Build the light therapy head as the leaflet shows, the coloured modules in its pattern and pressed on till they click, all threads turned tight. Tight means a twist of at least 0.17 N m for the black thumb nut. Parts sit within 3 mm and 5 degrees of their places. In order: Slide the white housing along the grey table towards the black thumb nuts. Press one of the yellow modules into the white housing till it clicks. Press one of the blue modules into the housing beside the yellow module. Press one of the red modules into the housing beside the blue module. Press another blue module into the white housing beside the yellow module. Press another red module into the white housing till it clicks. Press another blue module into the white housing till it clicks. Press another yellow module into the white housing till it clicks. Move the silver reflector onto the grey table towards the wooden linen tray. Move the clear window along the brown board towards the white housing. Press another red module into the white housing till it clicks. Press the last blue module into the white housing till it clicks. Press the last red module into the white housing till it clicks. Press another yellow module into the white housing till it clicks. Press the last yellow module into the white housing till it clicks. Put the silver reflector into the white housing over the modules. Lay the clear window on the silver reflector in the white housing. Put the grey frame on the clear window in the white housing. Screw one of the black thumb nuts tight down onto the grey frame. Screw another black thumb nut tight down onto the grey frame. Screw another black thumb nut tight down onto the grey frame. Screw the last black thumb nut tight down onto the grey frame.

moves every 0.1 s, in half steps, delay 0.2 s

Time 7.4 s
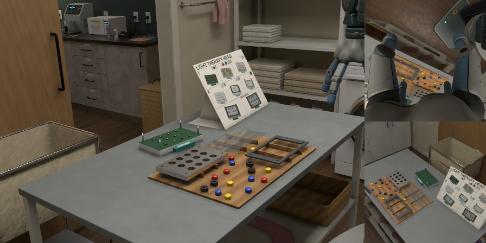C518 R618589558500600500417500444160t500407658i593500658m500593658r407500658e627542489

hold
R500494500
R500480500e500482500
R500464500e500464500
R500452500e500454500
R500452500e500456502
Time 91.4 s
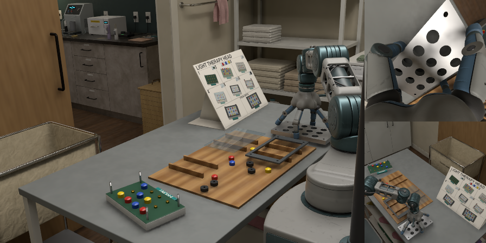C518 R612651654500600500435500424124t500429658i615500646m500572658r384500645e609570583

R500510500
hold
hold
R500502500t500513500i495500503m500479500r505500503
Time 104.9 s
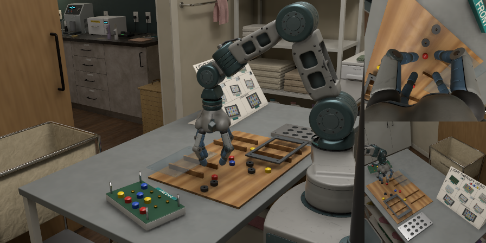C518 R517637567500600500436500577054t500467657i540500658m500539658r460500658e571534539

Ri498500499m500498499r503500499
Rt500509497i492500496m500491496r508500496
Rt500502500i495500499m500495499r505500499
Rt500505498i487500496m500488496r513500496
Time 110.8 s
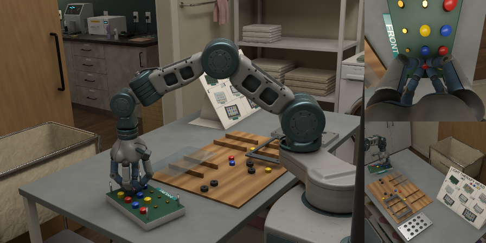C518 R454648543499600500401499515014t500483656i516500657m500516657r484500657e520554534

R500488500t500500499i500500499m500500499r500500499
R500464500t500498500i502500499m500502499r499500499
R506442503t500496501i504500500m500505500r495500500
R537438523500510500500t500494501i507500500m500507500r492500500
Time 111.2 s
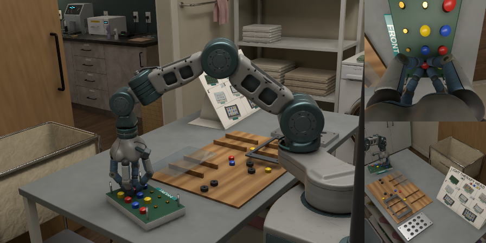C518 R454646542500600500401500515017t500482656i518500657m500518657r482500657e520553534

R571448545500522500500t500495500m500506500
R597468561500526500500t500496500i504500500m500504500r496500500
R608488567500526500500
R610500570498526498500t500499501e589478528
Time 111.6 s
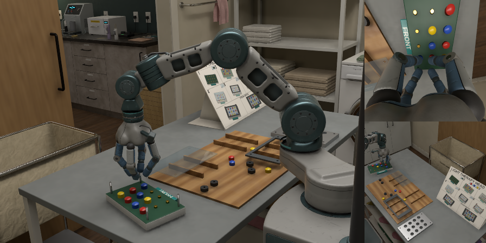C518 R462635547499600500403499523028t500476657i524500657m500524657r476500657e529546535

R612500570498526498500e585482525
R612500570500526498500e584482519
R610500568500526498500
R610500568498526498500
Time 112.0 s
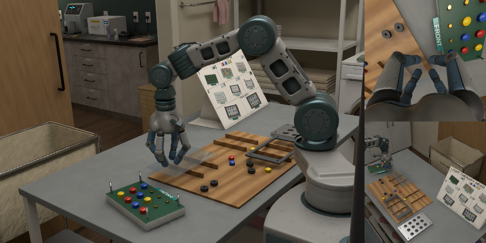C518 R485633562500600500409500541033t500474658i526500657m500526657r474500657e548541541

R610500570500528500500
R610500570500528500500
R610500568500526498500
R599504562500526498500
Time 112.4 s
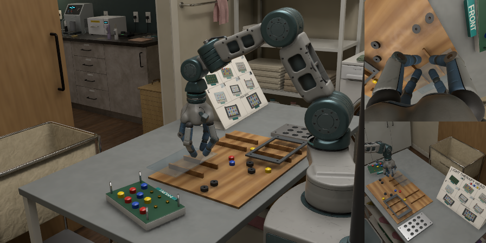C518 R508633576499600500418499558033t500474658i526500657m500526657r474500657e565537544

R582508553500524500500
R557516536500516500500
R535520522
R516514511
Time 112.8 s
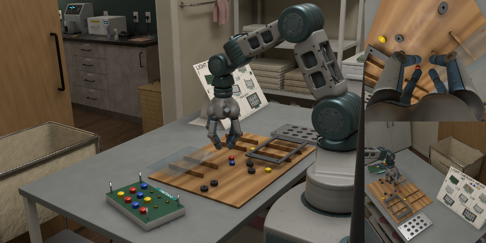C518 R529634589499600500431500572033t500474658i526500657m500526657r474500657e576535546

R506504503
hold
hold
R498530500
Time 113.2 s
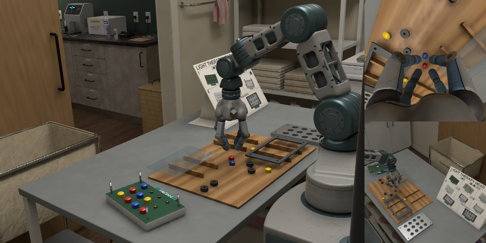C518 R534637592500600500433500574033t500474658i526500657m500526657r474500657e578536547

R500558500
R500564500
R500552500e487522518
R500536500500500500500
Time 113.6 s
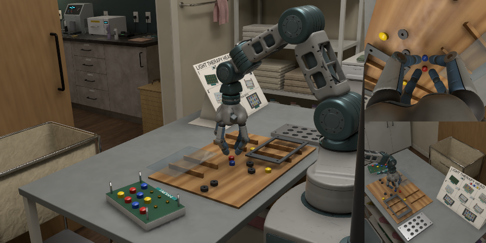C518 R534643592500600500433500574033t500474658i526500657m500526657r474500657e576537549

R502522500t500506499i496500500m500496500r504500500
R500512500t500506499
Rt500505500i496500500m500496500r504500500
Rt500504500i496500500m500496500r504500500
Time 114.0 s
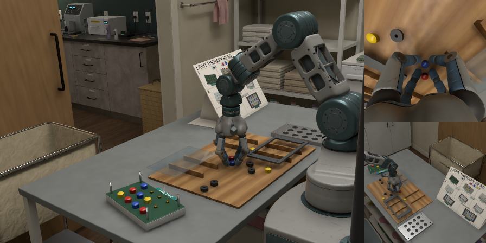C518 R534651592500600500433500574031t500476657i525500657m500525657r475500657e573541552

Rt500504500i496500500m500496500r504500500
Rt500504500i496500500m500496500r504500500
Rt500504500i496500500m500496500r504500500
Rt500499500i496500500m500501500r502500500
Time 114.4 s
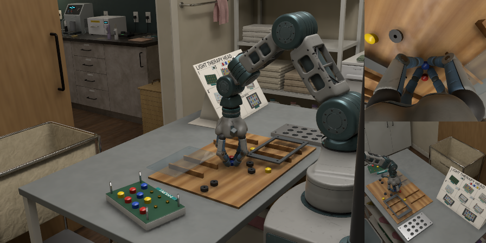C518 R534652592500600500433500574019t500482657i520500657m500520657r480500657e573541552

Rt500503498i497500498m500496498r504500498
R500500500t500509496i489500494m500487494r512500494
Rt500514493i481500489m500479489r520500489
Rt500514492i479500488m500477487r522500487
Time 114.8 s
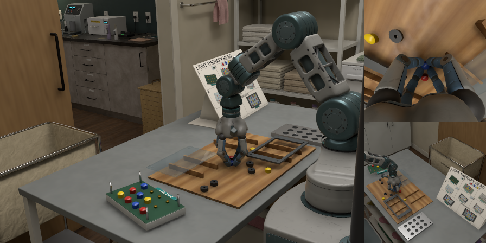C518 R534652592500600500433500574017t500484657i518500657m500519657r482500657e573541552

R500496500500498500500r521500488
R500472500500492500500t500513493
R495446493500484500500
R473432467500480500500
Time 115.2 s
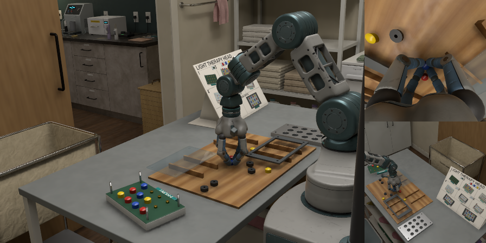C518 R534651592500600500432500573014t500485656i516500656m500518657r483500657e573541552

R448434438500478500500
R429450417500480498500
R425466408500480498500
R421482405498480500500
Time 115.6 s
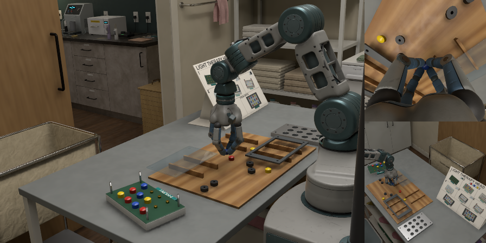C518 R526638583499600500422499562014t500485656i516500656m500518657r483500657e575536546

R419490403498478500500
R419496403498478500500
R419498403500480500500
R419500405500480500500e449512477
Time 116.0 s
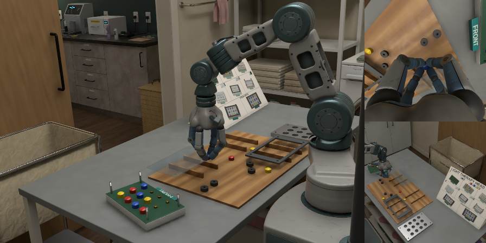C518 R510634563500600500413500550014t500485656i516500656m500518657r483500657e569534539

R419500403500480500500
R421500403498480502500
R419500403498478502500
R419502405500478502500
